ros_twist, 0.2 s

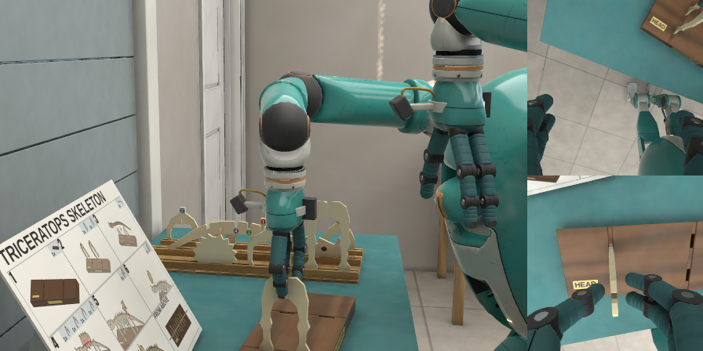R 479 106 138, -2 -4 -100, -44 -90 4, 22, tips 0 -20 146, 12 19 146, -12 19 146. L 312 297 299, -1 -1 -100, 0 -100 1, 126, tips 0 75 145, 12 -74 147, -12 -74 147. Base. Camera 689 1082 485, -18 -97 -18, -98 18 0

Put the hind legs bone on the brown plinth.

right_twist: {linear: {x: -0.009, y: -0.019, z: 0.120}, angular: {x: 0.00, y: 0.00, z: 0.00}}
right_gripper: {position: 0.022}
right_thumb: {thumb_x: 0.000, thumb_y: 0.000, thumb_z: 0.000}
right_index: {index_x: 0.000, index_y: 0.000, index_z: 0.000}
right_middle: {middle_x: 0.000, middle_y: 0.000, middle_z: 0.000}
left_twist: {linear: {x: 0.000, y: 0.000, z: 0.000}, angular: {x: 0.00, y: 0.00, z: 0.00}}
left_gripper: {position: 0.126}
left_thumb: {thumb_x: 0.000, thumb_y: 0.000, thumb_z: 0.000}
left_index: {index_x: 0.000, index_y: 0.000, index_z: 0.000}
left_middle: {middle_x: 0.000, middle_y: 0.000, middle_z: 0.000}
cmd_vel: {linear: {x: 0.000, y: 0.000}, angular: {z: 0.00}}
